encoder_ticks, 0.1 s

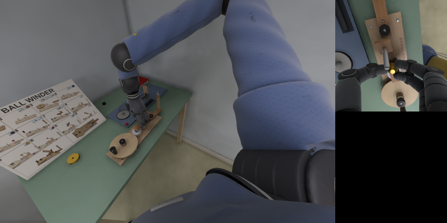R joints 120 29 -117 129 -65 14 -10, 575 -88 81, -1 1 -100, -96 -28 1, 12, tips 0 -18 158, 15 17 159, -15 16 159. Torso joints 588. Base. Camera 129 -41 577, 63 -32 -70, -45 -89 0
3416,2384,719,3517,1308,2204,1935,12,0,-18,158,15,17,159,-15,16,159,588,0,0,2048

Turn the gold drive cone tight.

3407,2391,729,3518,1298,2200,2211,0,0,-10,154,15,10,157,-15,11,157,589,0,0,2048
